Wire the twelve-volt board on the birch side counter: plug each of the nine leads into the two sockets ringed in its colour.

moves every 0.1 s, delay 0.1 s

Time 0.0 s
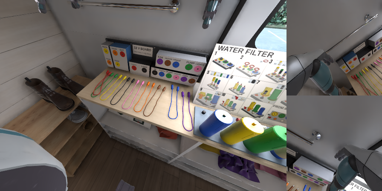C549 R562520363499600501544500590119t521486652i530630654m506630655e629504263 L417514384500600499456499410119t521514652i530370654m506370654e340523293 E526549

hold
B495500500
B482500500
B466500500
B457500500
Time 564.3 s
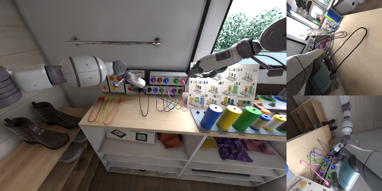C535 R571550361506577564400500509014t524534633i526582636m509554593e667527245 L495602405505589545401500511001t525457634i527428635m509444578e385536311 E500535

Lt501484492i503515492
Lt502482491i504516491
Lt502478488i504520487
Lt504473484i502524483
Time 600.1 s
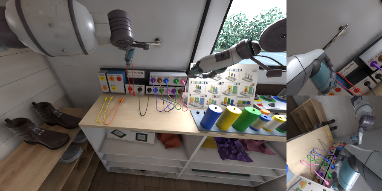C535 R571550361506577564400500509014t524534633i526582636m509554593e667527245 L480545396483591537491536407000t524450634i528434635m509444579e381504302 E500535

hold
hold
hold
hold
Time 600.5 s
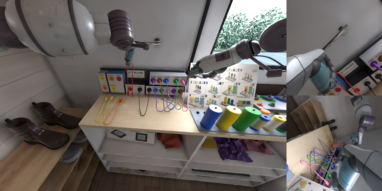C535 R571550361506577564400500509014t524534633i526582636m509554593e667527245 L480545396483591537491536407000t524450634i528434635m509444579e381504302 E500535

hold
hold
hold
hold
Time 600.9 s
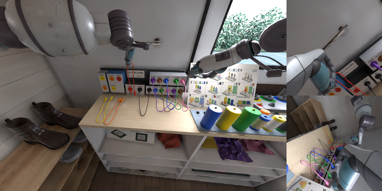C535 R571550361506577564400500509014t524534633i526582636m509554593e667527245 L480545396483591537491536407000t524450634i528434635m509444579e381504302 E500535

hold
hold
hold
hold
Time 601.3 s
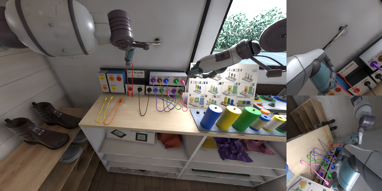C535 R571550361506577564400500509014t524534633i526582636m509554593e667527245 L480545396483591537491536407000t524450634i528434635m509444579e381504302 E500535

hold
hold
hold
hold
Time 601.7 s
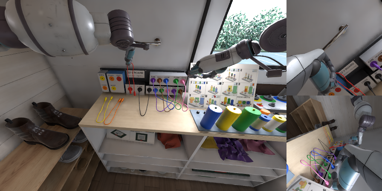C535 R571550361506577564400500509014t524534633i526582636m509554593e667527245 L480545396483591537491536407000t524450634i528434635m509444579e381504302 E500535

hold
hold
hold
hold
